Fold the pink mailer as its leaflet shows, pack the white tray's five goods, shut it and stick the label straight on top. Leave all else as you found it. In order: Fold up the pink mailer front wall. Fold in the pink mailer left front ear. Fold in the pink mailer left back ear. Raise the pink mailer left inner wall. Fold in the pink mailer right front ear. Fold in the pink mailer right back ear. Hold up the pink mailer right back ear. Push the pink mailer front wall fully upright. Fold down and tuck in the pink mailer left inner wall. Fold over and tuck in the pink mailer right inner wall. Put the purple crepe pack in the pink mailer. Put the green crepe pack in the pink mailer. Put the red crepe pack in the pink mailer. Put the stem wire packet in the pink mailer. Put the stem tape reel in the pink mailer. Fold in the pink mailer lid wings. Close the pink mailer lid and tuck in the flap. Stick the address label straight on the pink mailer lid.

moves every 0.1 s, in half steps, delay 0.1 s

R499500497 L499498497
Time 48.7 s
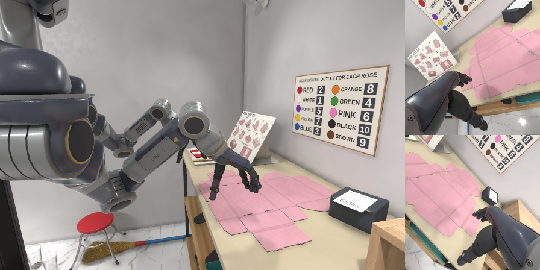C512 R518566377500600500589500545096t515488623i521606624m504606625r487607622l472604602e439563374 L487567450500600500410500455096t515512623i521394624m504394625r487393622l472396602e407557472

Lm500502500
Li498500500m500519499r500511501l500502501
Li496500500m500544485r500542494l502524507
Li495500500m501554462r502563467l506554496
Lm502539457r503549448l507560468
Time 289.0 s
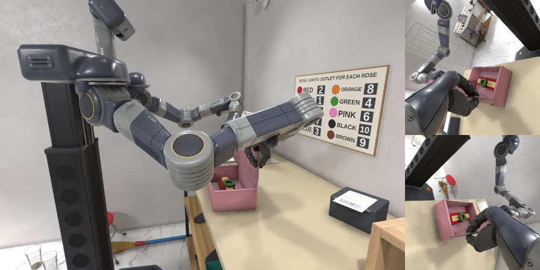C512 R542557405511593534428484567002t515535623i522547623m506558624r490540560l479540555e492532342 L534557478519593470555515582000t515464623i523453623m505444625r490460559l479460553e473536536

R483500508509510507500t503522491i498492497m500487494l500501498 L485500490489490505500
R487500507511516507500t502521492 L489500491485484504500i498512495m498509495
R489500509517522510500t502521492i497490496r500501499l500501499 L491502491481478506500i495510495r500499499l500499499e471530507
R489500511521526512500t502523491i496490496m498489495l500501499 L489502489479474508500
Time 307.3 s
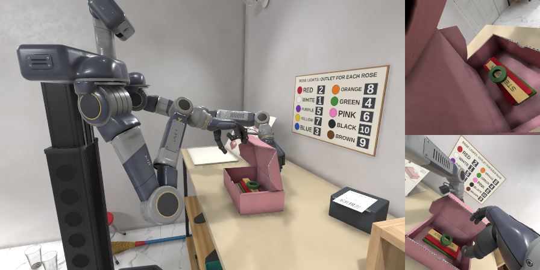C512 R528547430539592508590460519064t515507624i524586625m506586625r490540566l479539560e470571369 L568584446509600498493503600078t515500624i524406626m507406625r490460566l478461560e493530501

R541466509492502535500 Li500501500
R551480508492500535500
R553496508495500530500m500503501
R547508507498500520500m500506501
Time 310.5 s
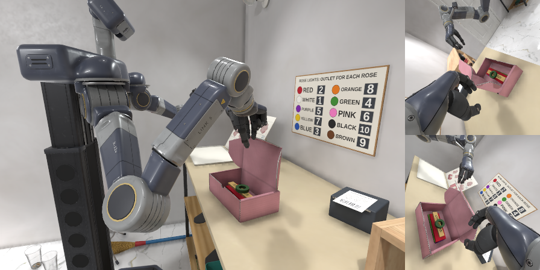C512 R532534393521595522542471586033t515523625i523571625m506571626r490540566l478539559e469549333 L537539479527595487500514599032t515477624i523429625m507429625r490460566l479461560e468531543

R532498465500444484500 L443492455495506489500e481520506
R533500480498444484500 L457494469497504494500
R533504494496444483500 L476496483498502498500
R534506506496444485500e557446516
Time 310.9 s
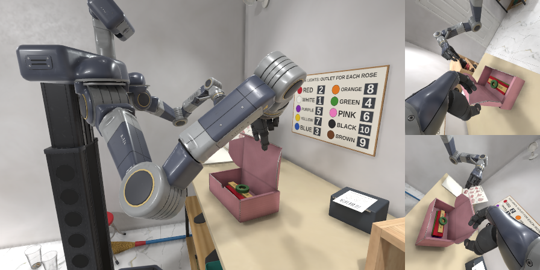C512 R540533385520593532499468595033t515523625i523571625m506571626r490540566l478539559e477543333 L526537469535592484505516599032t515477624i523429625m507429625r490460566l479461560e464535545

R536508518494444485500e557432514 L496500500
R535510526492446483500e556424518
R535510530492448483500e558430535
R533510532492448485500e559432549
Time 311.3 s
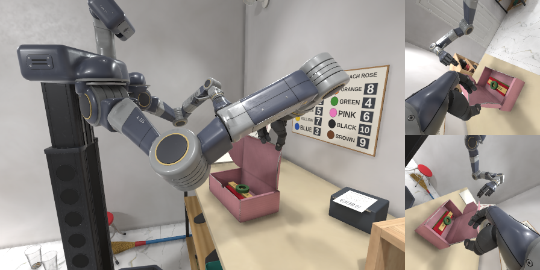C512 R549536389516592536452475584033t515523625i523571625m506571626r490540566l478539559e489529337 L525537468534592483505516599032t515477624i523429625m507429625r490460566l479461560e464535545

R525508527493458487500e547444546
R518504518495470489500e532456536
R509502509499484494500 L498498500
hold
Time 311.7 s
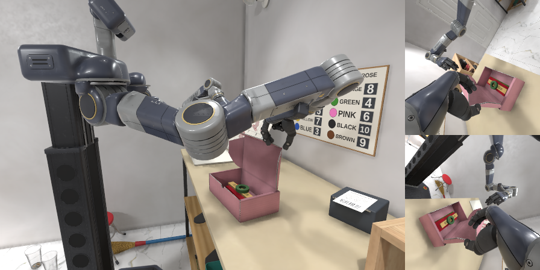C512 R554537394513592537430483569033t515523625i523571625m506571626r490540566l478539559e499517346 L525538468534592483505516599032t515477624i523429625m507429625r490460566l479461560e464535545

hold
hold
R507514509504502500500 L512514499494498495500
R516530520510504501500 L524530499491496493500
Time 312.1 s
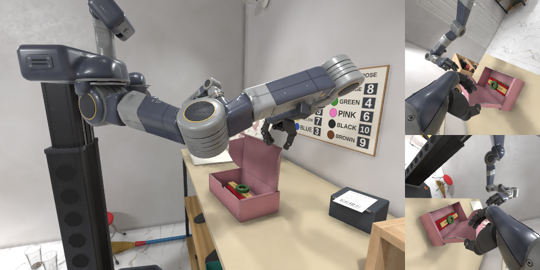C512 R555538395513592537428483567033t515523625i523571625m506571626r490540566l478539559e499517347 L525538468535592483505517598032t515477624i523429625m507429625r490460566l479461560e464535545

R519542526514506504500 L528542497487494494500
R515548524513506506500 L527548495487494494500
R506552517511506505500 L517552492489496495500
R499550512508504503500 L507550491491496495500e476540485
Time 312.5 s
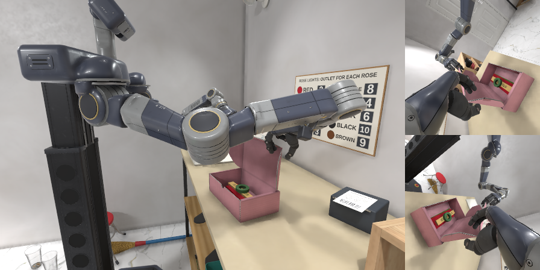C512 R559547400511588545432474568033t515523625i523571625m506570626r490540566l478539559e501522351 L531547467539589476502526597032t515477624i523429625m507429625r490460566l479461560e460544542

R495544507504502502500 L501544494494498497500
R495536506502500502500 L498536496
R496520504 L498520498498502500500
R498506502 L498506500
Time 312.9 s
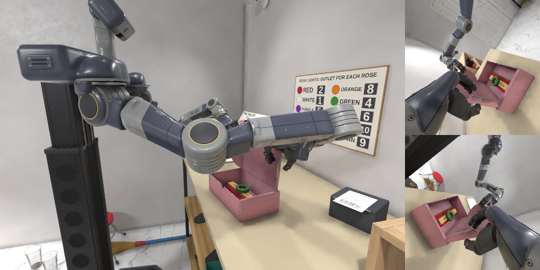C512 R558557402510587548433470568033t515523625i523571625m506571626r490540566l478539559e500527352 L532556465541587473501529596032t515477624i523429625m507429625r490460566l479461560e456552539

L498500500
hold
Rt500506500i500496500m500495500 Lt500497500i500503500m500504500
Ri500495500 Li500504500m500505500
Rt500506500i500495500m500494500 Lt500497500i500504500m500505500
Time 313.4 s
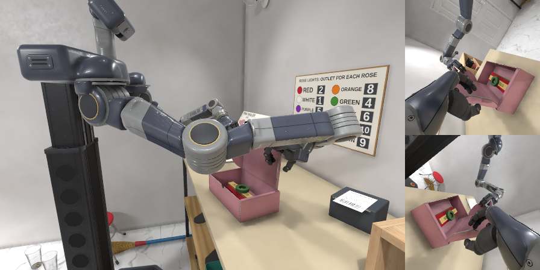C512 R558557402510587548433470568031t515524625i523570626m506570626r490540566l478539559e500528353 L532557465541587472502530595031t515476624i523430625m507430625r490460566l479461560e455552539

Rt500505500i500495500m500494500 Lt500497500i500504500m500505500
Rt500504500i500495500m500494500 Li500504500m500505500
Rt500505500i500494500m500494500 Lt500497500i500504500m500505500
Rt500505500i500494500m500494500 Lt500497500i500504500m500505500
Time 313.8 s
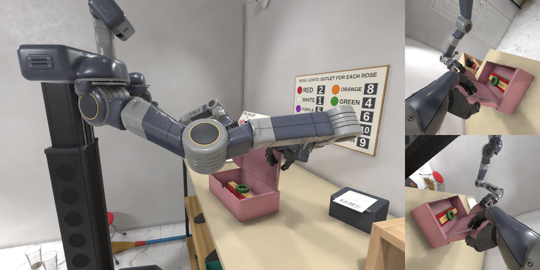C512 R558557402510587548433470568016t515531625i523563626m506561626r490540566l478539559e500528353 L532557465541587472502530595021t515472624i523436625m507437625r490460566l479461560e455552539

Rt500505500i500494500m500494500 Lt500497500i500504500m500505500
Rt500505500i500494500m500494500 Lt500497500i500504500m500505500
Rt500501499i500494499m500499499 Lt500497500i500504500m500505500
Rt500503499i500498499m500497498 Lt500497500i500504500m500505500
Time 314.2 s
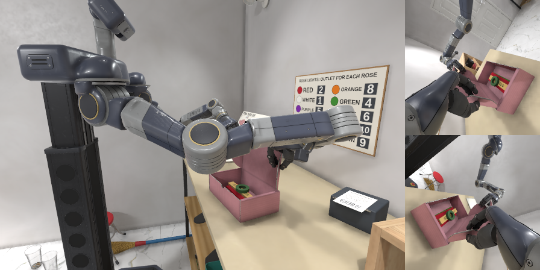C512 R558557402510587548433470568005t515536625i523556626m506556627r490540566l478539559e500528353 L532557465541587472502530595012t515469624i523441625m507443625r490460566l479461560e455552539

Rt501513496i499496498m500493496r500501499l501500499 Lt500496500i500505500m500505500
Rt503523491i498492496m499488494r500500497l501500497 Lt500498500i500505500m500501500
Rt504528487i498489495m499484492 Lt500501500i500505500
Rt504525488m498483491r500500497l500500497 Lt500494499i499502499m499505498l500500499
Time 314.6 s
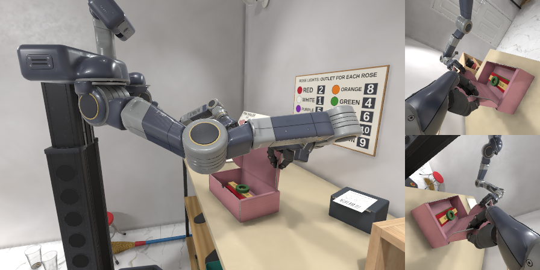C512 R558557402510587548433470568000t515539624i523551624m507556626r490540565l479539558e500528353 L532557465541587472502530595005t515467624i524446625m507447626r490460566l479461560e455552539

Rr500500497 Lt502483495i498505497m499510495r500500497l500500498
Rt503524489r500500497l501501498 Lt503474490i498509495m498514492l501500497
Rr500500497l501501498 Lt503474489i498509496m498516491r500500497
R496498500502500500500r500500497l500501498 Lm499518490r500500497l501499497
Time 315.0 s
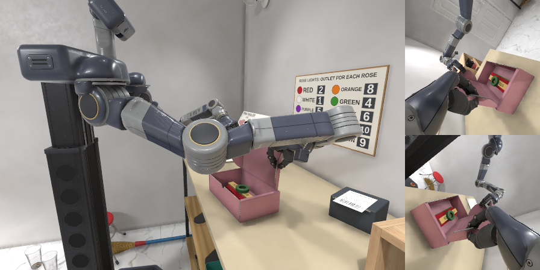C512 R558557402510587548433470568000t515540623i524550624m510555625r490540561l479540555e500528353 L532557465541587472502530595000t514463624i522451623m505447626r490460564l479461558e455552539

R494498501504502504500 L498498500494498501500t505476490i498508496
R492498503505502509500t504524489r500501498l500501498 L496498496490496503500i498509496r500500497l500500498
R489498505507502513500 L497498494487496505500r500499497l500500498
R489498507509504513500 L497498494485496504500
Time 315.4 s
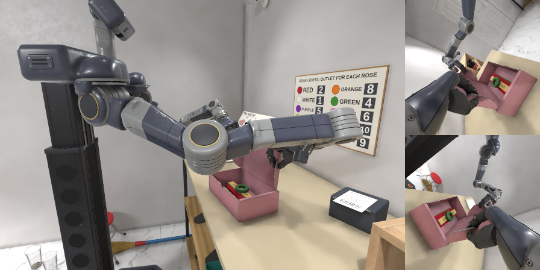C512 R558557402509587549434468568000t515540623i524550624m510555625r491540558l479541553e500528353 L532557464540586470501533595000t515462624i522452623m508448626r490460561l479460555e455554538

R489498507509510511500r499501499l500501499 L497500492484490502500m497516491r500499497l500499498
R487500507511514511500 L495502489484486500500
R485502506515518514500e478532481 L493504487480482502500
R485504508518522518500t504524489r500502499e470538481 L494504485476478501500i498511495r500499499l500499499
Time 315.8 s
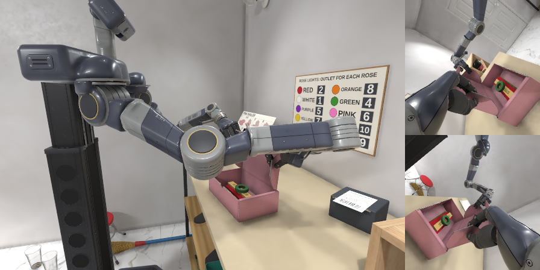C512 R556557404503583555442456569000t516540623i524551624m509554625r490541556l478542551e498532352 L532557462541583462494544590000t515462623i522450624m506448626r490459557l478459552e451559535

R483506512520524518500 L494506481474476501500
R480508516518522518500 L495508477474478501500
R480510518516516516500t505524489i496488494 L497510477478484500500t506477490i498512494r500499499
R484510518515510512500 L498510478482488500500e473526469
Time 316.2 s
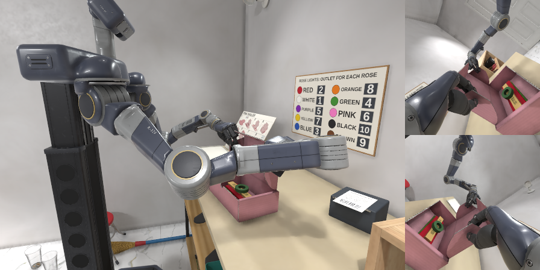C512 R553557405504577564459443571000t515539624i525553624m509554625r490543556l478542551e490542348 L531557459546577456481557580000t513463623i522449625m506448626r490458557l478458551e441568527

R488508515509504507500 L500508484488494501500
Rt508526489i495485494m496486492 Lt508476490i498516492m499514491
hold
hold
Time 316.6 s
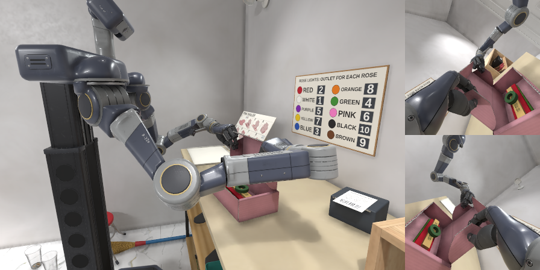C512 R551558406505573568469436570000t513539623i525554625m509553625r490543556l478542551e486546347 L531557457551573454474564572000t512463623i523446625m506449626r490457556l478458551e437572524

Rt511525489i498482492m498487492
hold
Lt509474490i492513494m500514492
Rt509527489i492486494m498488493
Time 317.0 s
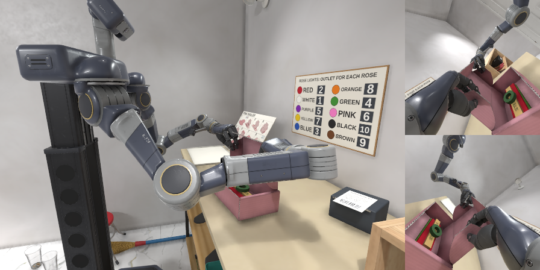C512 R551558407505573568468437571000t513538623i527554625m507553625r490543556l478542551e486547347 L531558457550573454473564572000t513464623i527450623m505449625r490457556l478458551e437572524

hold
hold
R497504510504496502500t512526489i496483493 L499504494t512475490
hold
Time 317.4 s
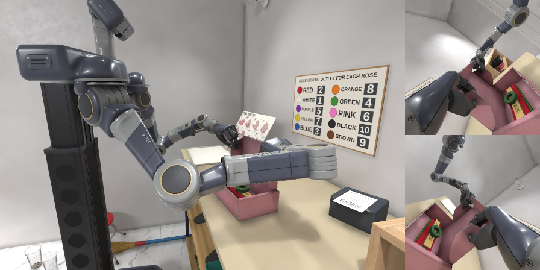C512 R551558407505573568468436570001t512539623i523555625m505553625r490543556l478542551e486547347 L531558457551573454474564572000t511463623i520447624m505449626r490457556l478458551e437572524

hold
hold
R479514506507496495500t514526489i501483493m500488494 L485516490499510492500
R464524502510494487500 L471526487502514484500t513475490
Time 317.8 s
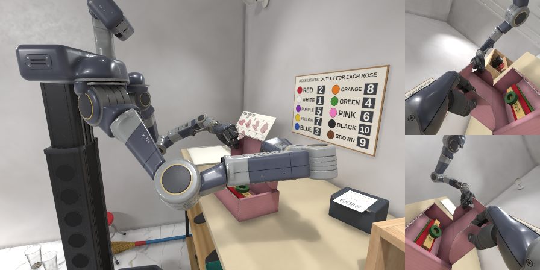C512 R551558407505573568468436570001t511539623i519556625m505553625r490543556l478542551e486546347 L532557457551573454474564572000t511463623i520447624m505449626r490457556l478458551e437571524

R454534497512494481500i499481492 L462536484504512478500
R454542495512494479500 L462542484505510476500
R460542497512494481500 L467540486504508478500t515475490i499517493
R468536500510494485500 L475532487502506484500
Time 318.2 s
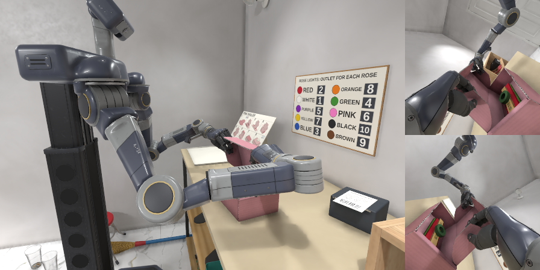C512 R545562405514568572460437567000t512538623i527554625m506553626r490543556l478542551e477555345 L525562455558568454487563577000t510463623i520447624m505450626r490457556l478458551e427577514

R479524506t516526489i492482491m499488493 L485522490499504492500t516475490i497518492
Li492519490
R495508509 L497508494498506502500
Ri497483493 Lt517475490i496518491
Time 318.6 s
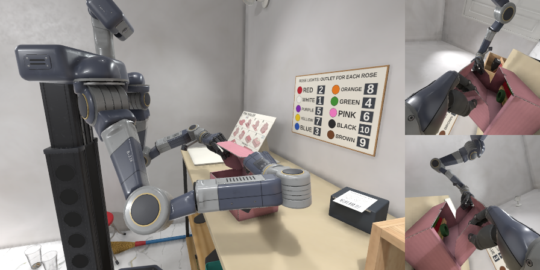C512 R540566403521562575453439564000t511539623i524554625m506553626r490543556l478542551e472560346 L522566454565562456494562579000t510463623i524447625m505450626r490457556l478458551e420581502

R497508508502494504500
Re508492497
Lt518475490i495518491
hold
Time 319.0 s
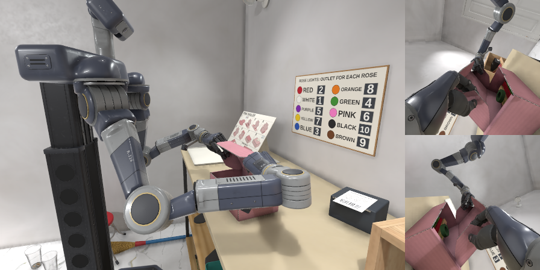C512 R540566403521562576452439563000t509539623i519556625m507553625r490543556l478542551e472559345 L522566454565562456494561579000t510463623i524449624m505450626r490457556l478458551e421580502

hold
R489522505502494496500 L491524495501508494500
R482536500505494489500 L485538494506510487500
R478546498506496485500 L483546494506508483500
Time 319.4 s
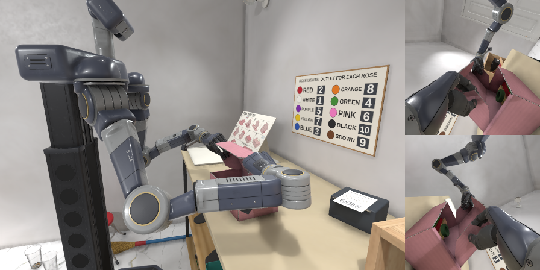C512 R540567403522561576450440563001t509539623i519556625m506553625r490543556l478542551e471560345 L521567454566561456497560580000t510463623i524448624m505449626r490457556l478458551e420581499

R480550498506496485500 L482550496506508483500
R484550496508494485500t520526488i501482492 L485548494504506484500
R490544499505494489500 L487544494503506488500
R499520506500494502500i497480490m498487492 L500518500498506502500
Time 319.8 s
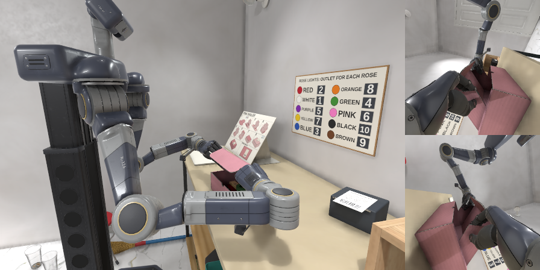C512 R536575401531553579441445560000t508539623i522555625m507553626r490543556l478542551e465565348 L518575454574553459507555583000t510463623i524449624m505449626r490457556l478458551e418579470

R511494509496496516500t518525489m498485492 L515486508492506515500
R515486512496498518500m500487493 L519480512492506519500
R513488514496500516500m502490495 L519488512492510517500e509502700
R511490513496502514500m501488493 L519490512492510513500e526484676
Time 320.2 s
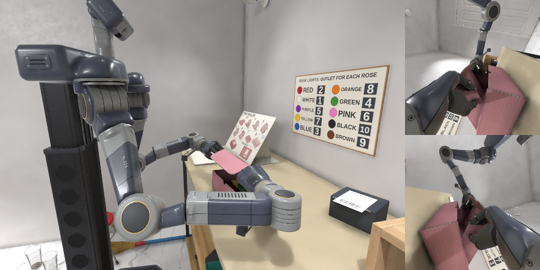C512 R538575402530555578444444561000t509540623i525554624m505554626r490543556l478542551e466564348 L520575455571556457506556583000t510463623i524449624m505449626r490457556l478458551e418581484

R509490513499502512500 L525490513495512509500e545476622
R502496516499510510500m499486492 L534496520495520507500e565468600
R498500522499520506500m497485491 L547500527496526504500e588458594
R496502522502520504500i494480490m499487492 L549502528496526502500
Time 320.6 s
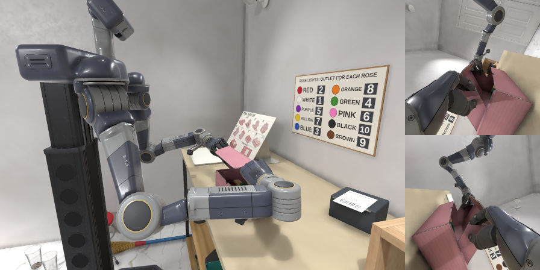C512 R540573404531559574453442566000t510540623i525553624m506554626r490543556l478542551e466565348 L525573458563560450509558581000t510463623i524448624m505449626r490457556l478458551e426577515

R496502518502516504500m500488493 L540502521496522502500
R495502509502508502500i494481491m498486492e485508504 L521500510496516502500
R496504504502500502500m500488493 L506500501
Ri494480490
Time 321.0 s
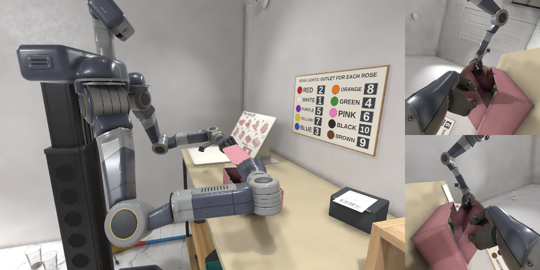C512 R540572408541560569463442572000t510539623i525553624m504554626r490543556l478542551e458570350 L533572463555560442519558579000t510463623i524449624m505449626r490457556l478458551e440570526

hold
R500500500500500500500 L498500500500500500500
R500500500i495481491
Lt518475489m500515490
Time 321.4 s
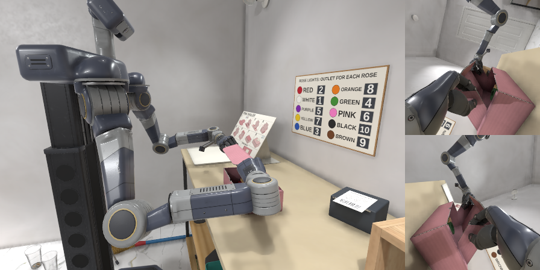C512 R540572408542560569463442573000t510540623i524553624m505554626r490543556l478542551e458570350 L533572463555560442520558579000t510463623i524449624m505449626r490457556l478458551e440570526

hold
Rt514524490i496482492m500489494 Lt514477491i496517492m500514491
R498502500502496502500t508511497i498492497m500495497 Lt508490497i498508497m500507497
R496506500504494504500t501500500i501500500m500501500 L498504496496506504500t500501500i501500500m499500500
R496506500504494504500t502498500i501501500m500502500 L498506496t501502500i501499500m500498500
